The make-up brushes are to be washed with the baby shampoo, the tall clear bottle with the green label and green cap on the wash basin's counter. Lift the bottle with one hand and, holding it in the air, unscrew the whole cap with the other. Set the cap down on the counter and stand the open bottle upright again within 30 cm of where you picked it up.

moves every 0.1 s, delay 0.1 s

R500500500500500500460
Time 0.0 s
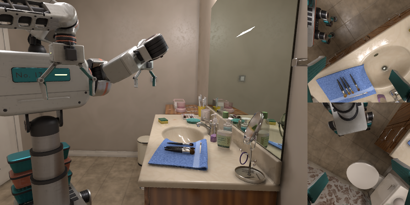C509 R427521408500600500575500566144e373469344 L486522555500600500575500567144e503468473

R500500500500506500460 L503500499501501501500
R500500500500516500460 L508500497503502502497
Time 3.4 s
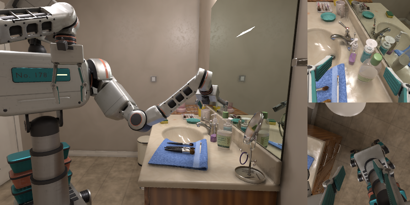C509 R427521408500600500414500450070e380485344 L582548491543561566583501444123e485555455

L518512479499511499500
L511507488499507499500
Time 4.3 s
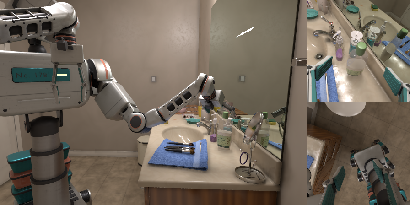C509 R427521408500600500414500450070e380485344 L588552484552561559575500434123e484558458

L516537516505499496500
L519547520506499495500
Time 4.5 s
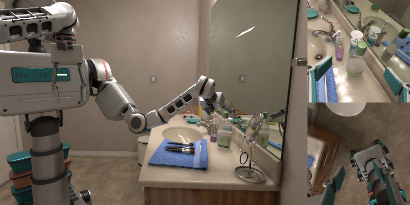C509 R427521408500600500414500450070e380485344 L589555485552560561576500435123e484560460

L520551522505499495500
L519552522505500495500
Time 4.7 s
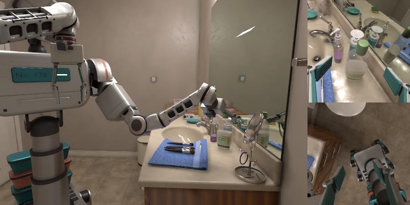C509 R427521408500600500414500450070e380485344 L592562488553557563576500435123e484563465

L518551521504500496500
L515548518
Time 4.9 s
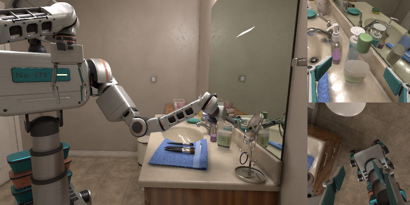C509 R427521408500600500414500450070e380485344 L595571492554553565577501436123e484566470

L512543515501501498500
L509535511
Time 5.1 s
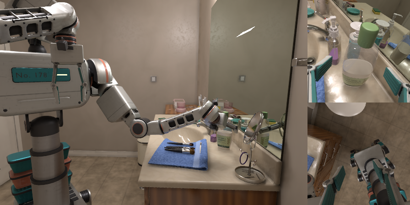C509 R427521408500600500414500450070e380485344 L598579495555551566577501436123e484569474

L506526508
L504516504
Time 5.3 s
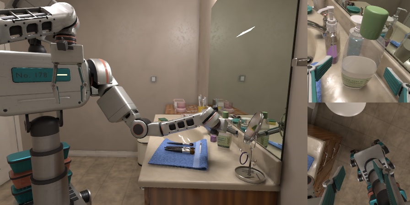C509 R427521408500600500414500450070e380485344 L600585497555550566577500436123e484570477

hold
L501503500500500500500
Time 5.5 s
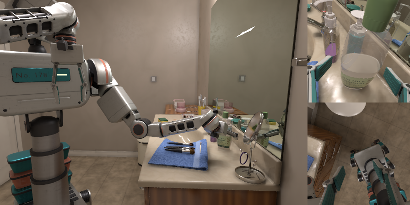C509 R427521408500600500414500450070e380485344 L600588498556550566576500436123e484570478

hold
hold
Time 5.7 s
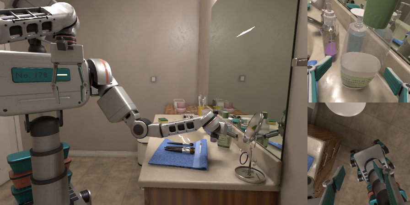C509 R427521408500600500414500450070e380485344 L601589498556550566576500435123e484570478

hold
L500500500500500500460
L500500500500500500460
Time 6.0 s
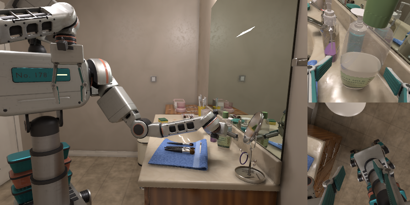C509 R427521408500600500414500450070e380485344 L601589498556550566576500436123e484570478

L500500500500500500460
L500500500500500500460
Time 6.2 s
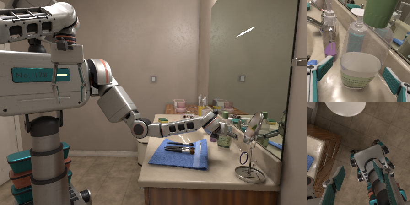C509 R427521408500600500414500450070e380485344 L601589498556550566576500436110e484570478

L500500500500500500460
L500500500500500500460
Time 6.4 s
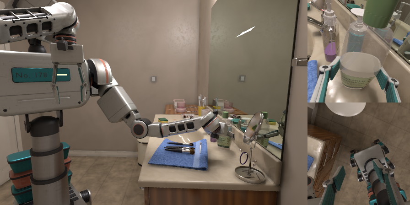C509 R427521408500600500414500450070e380485344 L601589498556550566576500436081e484570478

L500500500500500500490
L500500500500500500490
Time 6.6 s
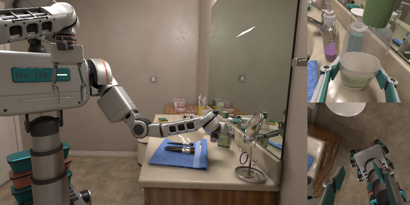C509 R427521408500600500414500450070e380485344 L601589498556550566576500436079e484570478

R501500500500501500490 L499496499500500500490
R502500498500503500500 L498489498
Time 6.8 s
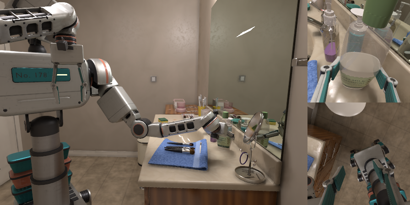C509 R427521408500600500414500450070e380485344 L601589498556550566576500436079e484570478

R504500496500505500500 L496477495500502500500
R505501495500507500500 L493463492500505500500e495502495
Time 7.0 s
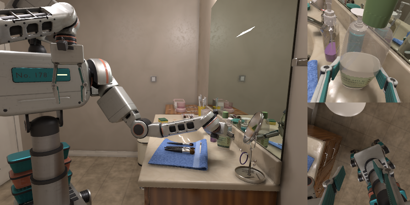C509 R427521408500600500413500451066e380485344 L600589498556550566576500436079e484570478

R507501493500509500500 L489456487500510500500e489507496
R509501491500511500500 L486457483500516499500
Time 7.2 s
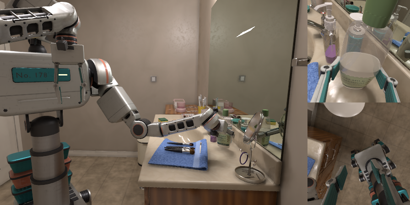C509 R428521407500600500412500453060e380485344 L600584497557550565575500434079e483571477

R511501490499513500500 L484463480501521499500
R512502488499515500500 L482469479501524499500
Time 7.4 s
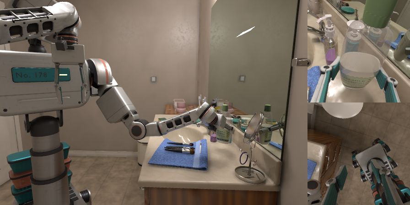C509 R429521406500600500409500458060e380485344 L598577495561551560570500429079e481572477

R513502487500516499500 L481473478501525499500
R514502487500517499500 L479477476500525500500
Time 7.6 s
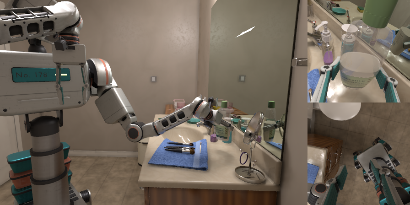C509 R431521404500600500406500466060e380485344 L595572491569550552560500420079e477576477

R515502486500517499500e498497499 L474481471500526500500
R515502485500517500500e498494500 L468484466500526500500
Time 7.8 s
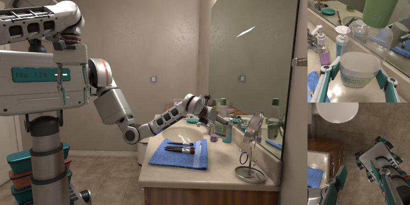C509 R434522402500600500403500474060e380486344 L592568488576550542549500413079e473579478

R515502486500517500500 L460489460501525500500
R514502486500518500500 L453493455501523499500
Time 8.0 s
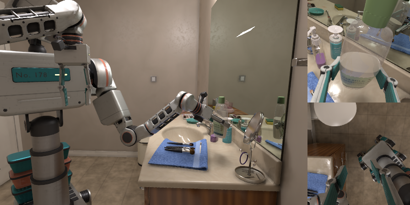C509 R436522400500600500401500484060e380485344 L587565483581551531536500407079e469582480

R514502486500518500500 L448498450500521500500e462518506
R514502486499518500500 L446502448500519500500
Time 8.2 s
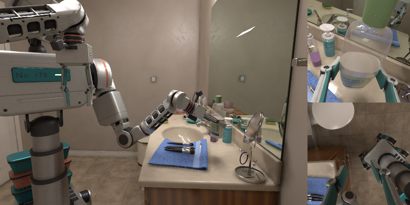C509 R439522398500600500400500493060e380485344 L581564476584550520523500403079e463585481

R514502486499517499500 L445503448500518500500
R515502486499517499500 L445505447500517500500
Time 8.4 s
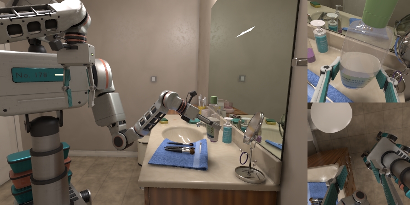C509 R441523395499600500400499503060e380485344 L572564468586550511512500401079e457588482

R515503486500517499500 L444504448500517500500
R515503486500517500500e501498502 L444504447500517501500
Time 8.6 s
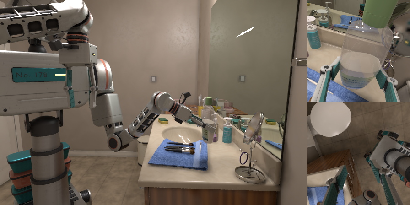C509 R443523393500600500401500513060e380485344 L564564460587550502502500400079e451590482

R515503487500517500500e500495502 L444504448500518501500
R515502487500517500500e502497503 L444505447499518501500
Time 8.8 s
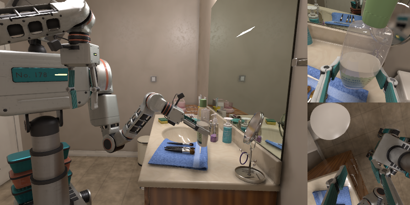C509 R446523391500600500402500522060e381486344 L555565451587550495493501400079e444592482

R514501487500517499500 L444505448499518500500
R514501486500518499500 L444505447499518500500
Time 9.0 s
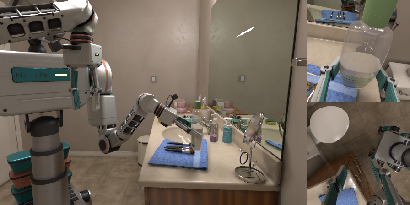C509 R448524389499600500405499531060e381484345 L546566443586550486484501401079e439593482

R514502485500518499500 L444504448500517500500
R515502486499518500500 L444504447500518500500
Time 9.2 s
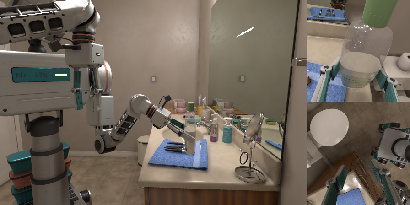C509 R450524387500600500408500540060e381485345 L537566435584550478474500403079e433593483

R515502486499517500500 L444504448500518501500
R515502486499517500500 L444504448500518501500e485502509
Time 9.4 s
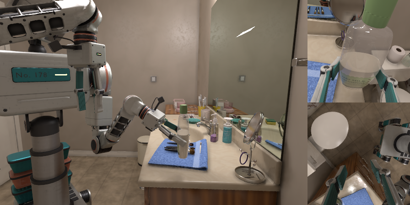C509 R453524384500600500413500549060e382485346 L529567427581550470465500406079e428594483

R515502486500517499500 L444504448500518501500e495503513
R515503486500517499500e504498505 L443504448500518500500e496502512
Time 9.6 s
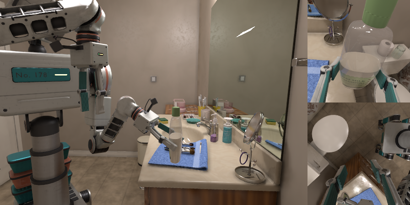C509 R455525382499600500418500557060e383485347 L520568418578550462456500410079e424594483

R514503486500517499500e503497504 L443505448500518500500
R514502486500517500500 L443504448499518500500
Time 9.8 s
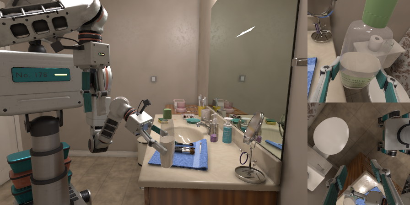C509 R457525380500600500424500564060e384485348 L511568410574550455448501415079e424594486

R514501487500518500500 L443504448499518501500
R515502487500517500500 L443504448499518501500
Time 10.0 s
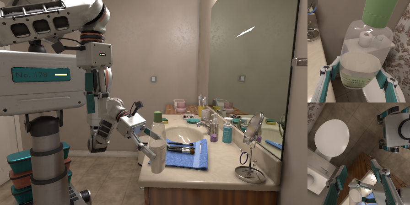C509 R460526378500600500430500571060e384485349 L502569402570550448440501420079e422594486

R515502487499517499500 L444504448500518501500e509500498
R513502487499515499500 L444504449500518500500e513500497
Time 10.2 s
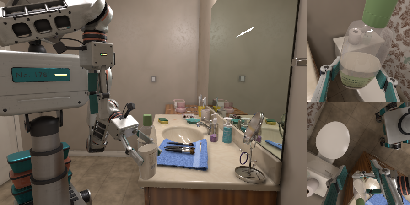C509 R462526376499600501437499578060e386484350 L493570393564550442433500426079e420594485

R511501489499513499500 L447503452500517500500e514500495
R509501492500511500500 L452503457500515500500e519500494
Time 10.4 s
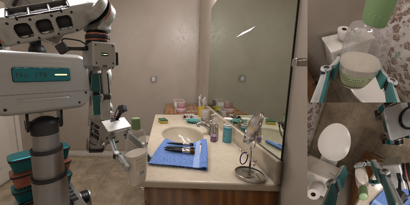C509 R464526374500600500444500583060e387485351 L484570385558550436426500433079e422594485

R507501493500509500500 L460502465500513500500e522499494
R506501495500507500500 L469502473500510500500e519499495
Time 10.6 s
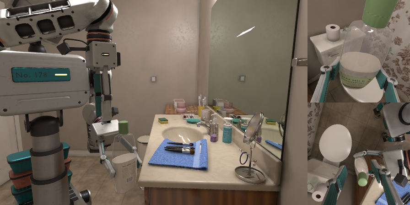C509 R466526372500600500450500587060e388485352 L476571378552550431420500439079e423594483

R505501496500505500500 L480501482500507500500
L489500490
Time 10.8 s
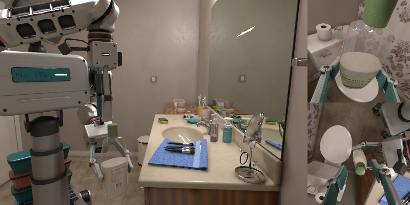C509 R467526371500600500454500589060e388485353 L471571373548550428417500444079e427594482

hold
hold
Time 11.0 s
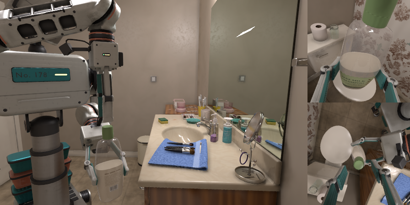C509 R468527371499600500456500590060e389485354 L468572370546550427415500447079e428593482

hold
hold
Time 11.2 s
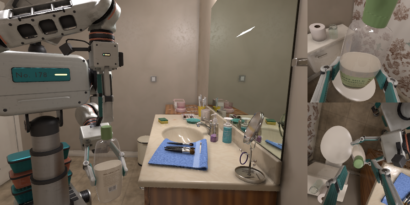C509 R468527370499600500456500590060e389485354 L468572370546550427415500447079e428593482

R500505500500500499495
R500512499500500499491
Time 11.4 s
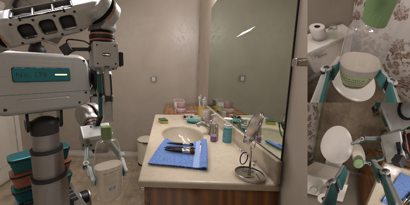C509 R468527371500600500456500590060e389485354 L468572370546550427415500447079e428593482

R500522499
R499528499500500500490
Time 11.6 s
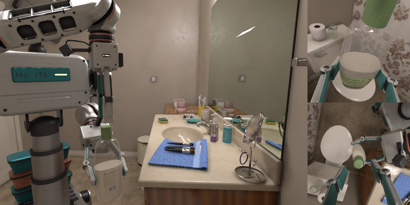C509 R468528370500600500456500590059e388486353 L468572370546550427415500447079e428593482

R500527500
R500522500
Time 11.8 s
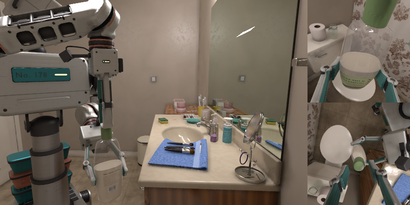C509 R468532370500600500456500590049e388489352 L468572370546550427415500447079e428593482

R500514500
hold
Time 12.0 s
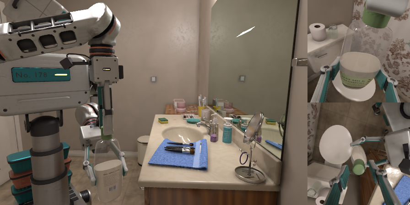C509 R468536370500600500456500590049e388492351 L468572370546550427415500447079e428593482

hold
R500500500500500500460
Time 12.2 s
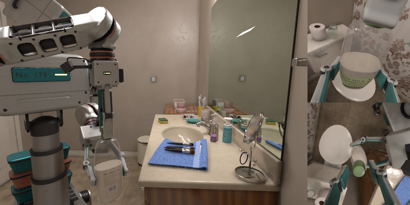C509 R468538370500600500456500590049e388493351 L468572370546550427415500447079e428593482

R500500500500500500460
R500499500500500500460
